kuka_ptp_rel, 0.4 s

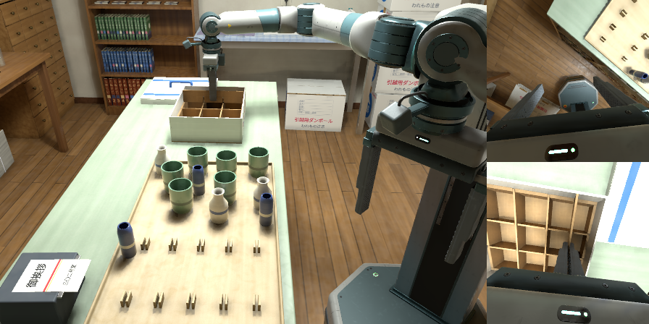R joints 99 118 -99 85 -94 88 13, 172 -844 72, 0 0 -100, -71 -70 0, 3. L joints 95 24 -74 104 -81 107 -98, 550 67 257, 0 0 -100, 0 -100 0, 128. Torso joints 659. Base. Camera 1013 223 632, -58 -62 -53, -73 68 0

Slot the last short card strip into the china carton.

R: PTP_REL {A1 -0.01, A2 0.09, A3 -0.54, A4 0.20, A5 0.01, A6 -0.56, A7 0.15}
R: GRIP(0.3)
L: PTP_REL {A1 -0.03, A2 0.10, A3 0.01, A4 0.07, A5 -0.01, A6 -0.03, A7 -0.03}
